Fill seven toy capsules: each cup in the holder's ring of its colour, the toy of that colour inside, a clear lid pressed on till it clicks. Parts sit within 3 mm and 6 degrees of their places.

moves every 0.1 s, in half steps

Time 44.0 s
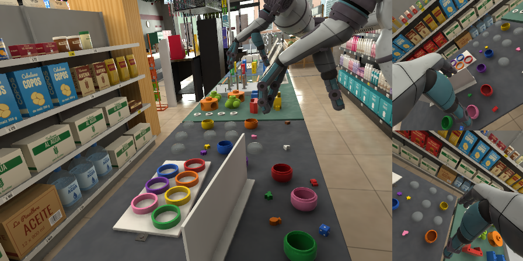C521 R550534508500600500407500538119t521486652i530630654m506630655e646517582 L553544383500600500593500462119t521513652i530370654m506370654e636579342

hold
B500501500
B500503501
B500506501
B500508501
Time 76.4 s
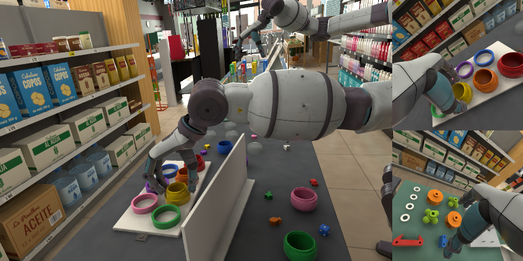C521 R568534590500600500420500560119t521486652i530630654m506630655e680517638 L477591390501600499596499472062t521484654i530402655m505402655e613546374

L502442496t500510500i500490500m500489500
L505420488500496500500i500493500m500493500
L509406476500492500500t500504500
L518398459500486500500
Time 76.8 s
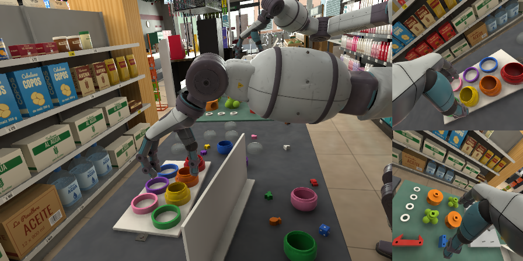C521 R568534590500600500420500560119t521486652i530630654m506630655e680516638 L477576387500600499597499474082t521493654i530392655m505391655e613540371

L530404444502480499500
L540416429502474499500
L550434418501468497500
L560452412499464498500
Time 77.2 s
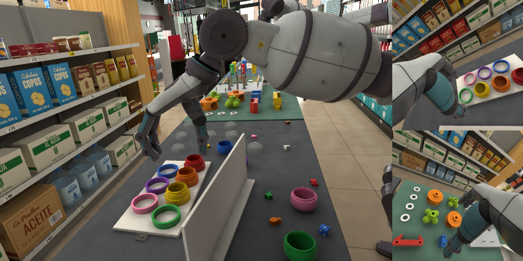C521 R568534590500600500420500560119t521486652i530630654m506630655e680517638 L485558374500600500600500491082t521494654i530391655m505391655e618538366

L568468410499460498500
L577482414499460498500
L584490417498460497500
L590502425498458497500
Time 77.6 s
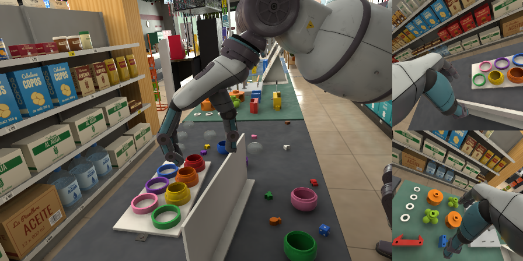C521 R568534590500600500420500560119t521486652i530630654m506630655e680517638 L500553357500600501598500519082t521494654i530391655m505391655e628547363

L594510431498458497500
L599526440499460498500e567556496
L602538448499462498500
L596560458500466496500
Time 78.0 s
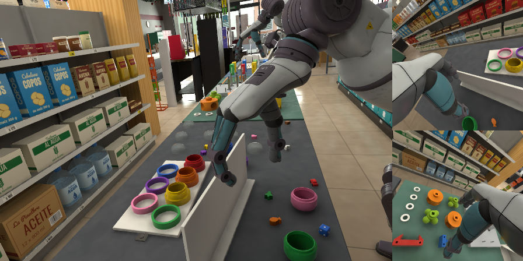C521 R568534590500600500420500560119t521486652i530630654m506630655e680517638 L519557344499600501589500545082t521494654i530391655m505391655e642559363

L585576467500470496500
L566592478500476496500
L548600486499484498500
L528592493499490498500
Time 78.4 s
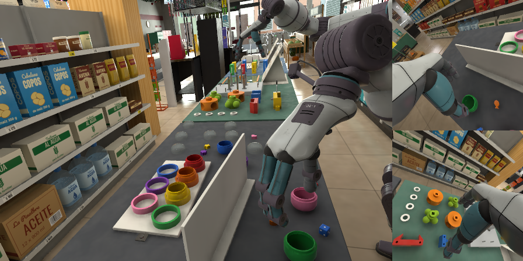C521 R568534590500600500420500560119t521486652i530630654m506630655e680517638 L533573339500600501580499560082t521494654i530391655m505391655e655572366

L516578495
L506556499e520516507
L503538501
L501518502
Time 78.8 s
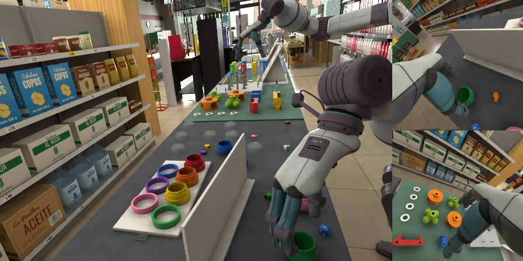C521 R568534590500600500420500560119t521486652i530630654m506630655e680517638 L535585338501600501579499562082t521494654i530391655m505391655e660576369

hold
hold
hold
Le495506507
Le485520522
